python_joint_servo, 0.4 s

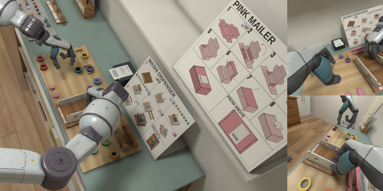R joints 97 25 -86 67 113 -68 -55, 765 -12 78, -20 -5 -98, -4 100 -4, 0, tips 22 46 153, 30 66 155, 6 66 154. L joints 104 65 -97 112 53 -44 71, 721 242 152, 1 -31 -95, -100 -3 0, 31, tips 21 -23 153, 22 -94 155, 9 -54 93. Torso joints 476. Base. Camera 403 -839 1388, 39 48 -79, 88 -45 16
right.servo_j([1.686, 0.443, -1.508, 1.174, 1.970, -1.191, -0.965])
right.gripper.move(0.000)
right.move_thumb(0.022, 0.046, 0.153)
right.move_index(0.030, 0.066, 0.155)
right.move_middle(0.006, 0.066, 0.154)
left.servo_j([1.814, 1.127, -1.686, 1.963, 0.933, -0.767, 1.234])
left.gripper.move(0.031)
left.move_thumb(0.021, -0.023, 0.153)
left.move_index(0.022, -0.094, 0.155)
left.move_middle(0.009, -0.054, 0.093)
torso.move(0.476)
base.move(0.000, 0.000, 0.000)

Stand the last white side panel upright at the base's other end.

right.servo_j([1.650, 0.472, -1.472, 1.161, 2.044, -1.167, -1.060])
right.move_thumb(0.026, 0.067, 0.146)
right.move_index(0.029, 0.051, 0.148)
right.move_middle(0.006, 0.059, 0.151)
left.servo_j([1.815, 1.127, -1.685, 1.963, 0.934, -0.768, 1.233])
